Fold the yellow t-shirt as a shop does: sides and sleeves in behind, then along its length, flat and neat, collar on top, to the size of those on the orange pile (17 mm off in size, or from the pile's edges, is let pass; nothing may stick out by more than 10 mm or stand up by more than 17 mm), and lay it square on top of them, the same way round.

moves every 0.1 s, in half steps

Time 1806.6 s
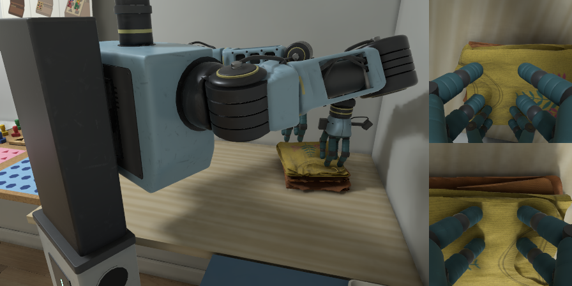C523 R586604460494600501496500400032t518476631i519523631m481524631r481475631e574526387 L555584460499600500503500600032t519524631i519476631m481476631r481524631e482535482

R499500493i500501501r500501501
R497500491
R497500491i500502501
Rt501501501
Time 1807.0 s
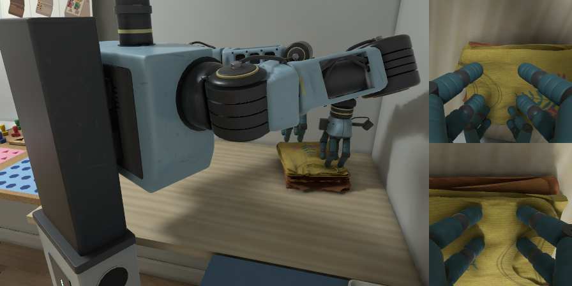C523 R586604459494600501495500400032t518475631i519523631m481524631r481475632e575526386 L555584460499600500503500600032t519524631i519476631m481476631r481524631e482535482

hold
R499502496i500503500
Rr500502499
hold
Rt500501499
Ri500502501
Rt499501499
hold
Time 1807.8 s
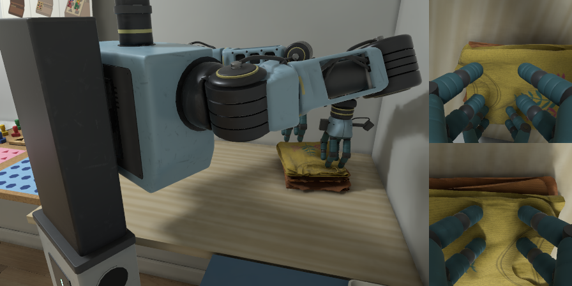C523 R586604458494600501496500400032t518476631i519524631m481524631r481476631e575526386 L555584460499600500503500600032t519524631i519476631m481476631r481524631e482535482

hold
R497500497
R497498497
R499498496
hold
R499500493
R499500493
R497500491
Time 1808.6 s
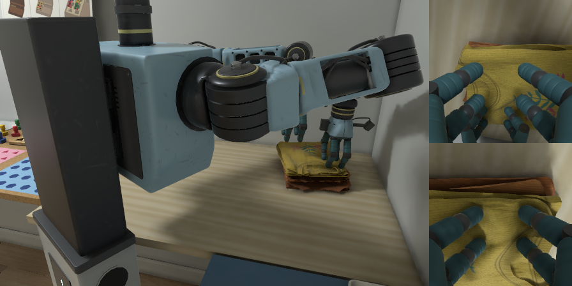C523 R586604457494600501496500400032t518476631i519524631m481524631r481476631e575526385 L555584460499600500503500600032t519524631i519476631m481476631r481524631e482535482

hold
R497498494i500501500r500499500
R497498494t501500500
hold
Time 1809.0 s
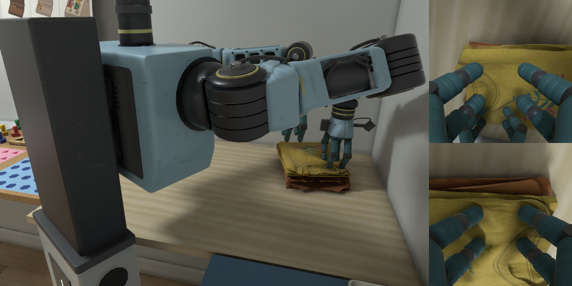C523 R586604456494600501496500400032t518476631i519525631m481524631r481476631e575526384 L555584460499600500503500600032t519524631i519476631m481476631r481524631e482535482

R499498496
R499494499r500501500
R499490499
R497486500t500500501i500501499
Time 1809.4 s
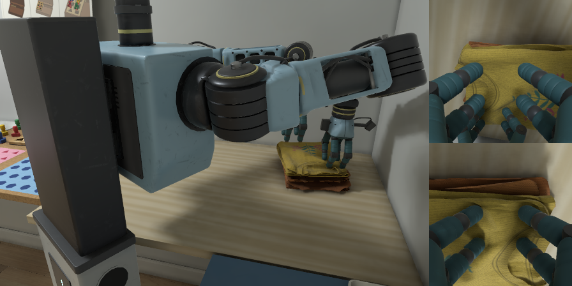C523 R586603456494600500496500400033t519476631i519525631m481524631r481476631e576525384 L555584460499600500503500600032t519524631i519476631m481476631r481524631e482535482

R497482500i500500499
R497474500t499500500i500499500
R497468500
R497462500500498497500
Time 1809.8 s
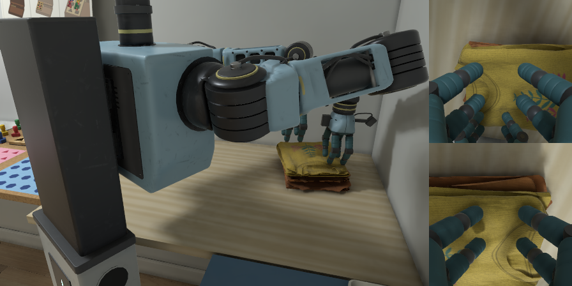C523 R586599456494600501496500400032t518476631i519524631m481524631r481476631e576524383 L555584460499600500503500600032t519524631i519476631m481476631r481524631e482535482

R497458500499498496500
R497454503499498493500
R497452506
R497452508500500494500e490474510
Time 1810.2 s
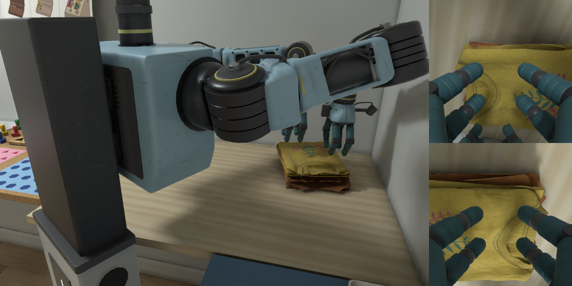C523 R586592457497600500497500400032t518476631i519524631m481524631r481476631e575520382 L555584460499600500503500600032t519524631i519476631m481476631r481524631e482535482

R499454507500500494500
R499462507
R497470506
R497478506
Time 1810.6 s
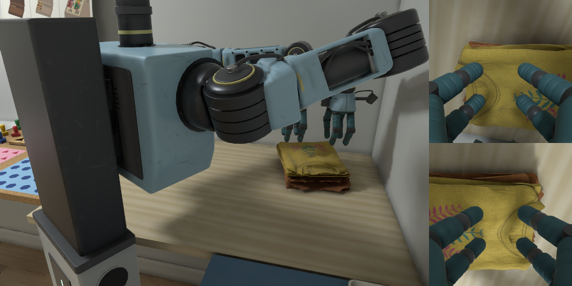C523 R586585458500600500497500400032t518476631i519524631m481524631r481476631e574516383 L555584460499600500503500600032t519524631i519476631m481476631r481524631e482535482

hold
R497494503
hold
hold
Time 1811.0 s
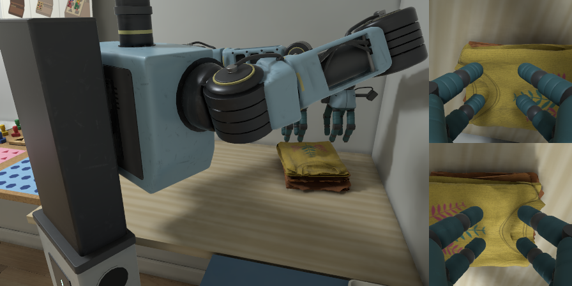C523 R587584459500600500497500400032t518476631i519524631m481524631r481476631e573516384 L555584460499600500503500600032t519524631i519476631m481476631r481524631e482535482

hold
R497500497t500494500i500506500m500506500r500494500
R496502496501500501500t500486500i500514500m500514500r500486500
R496504493504500504500
R496506493
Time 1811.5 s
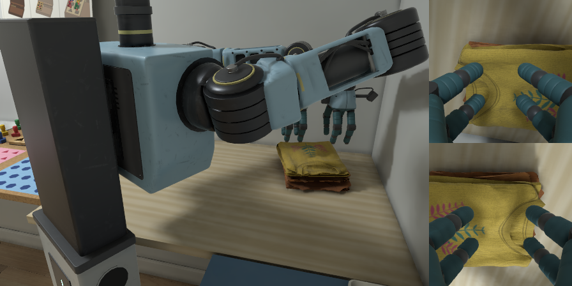C523 R586584458499600501497501400053t518465631i519534631m481534631r481466631e574516383 L555584460499600500503500600032t519524631i519476631m481476631r481524631e482535482

R496508493507500504500
R496510493507500504500
R496514493508500506500
R496516493510500507500
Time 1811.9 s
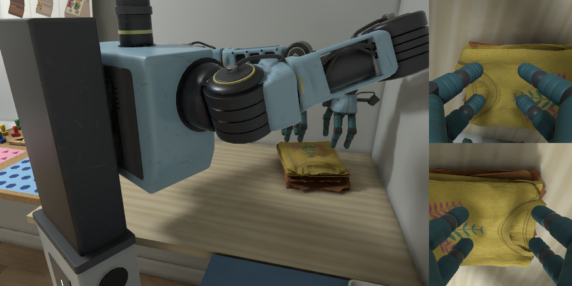C523 R586586457496600505497505400059t518462631i519538631m481538631r481463631e575517380 L555584460499600500503500600032t519524631i519476631m481476631r481524631e482536482

R496520493510500507500
R496522493511498509500
R497524494
R497524494506500506500
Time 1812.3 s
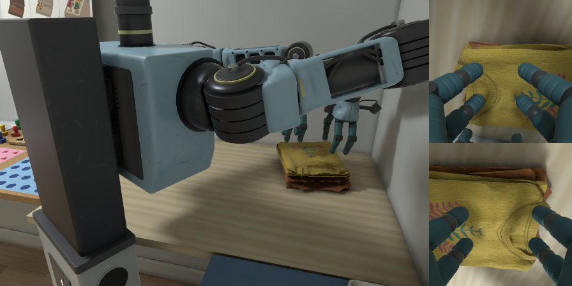C523 R586590456491599511497511401059t518462631i519538631m481538631r481463631e577520376 L555584460499600500503500600032t519524631i519476631m481476631r481524631e482536482

R496524496
R496524496
R497522497
R499518499
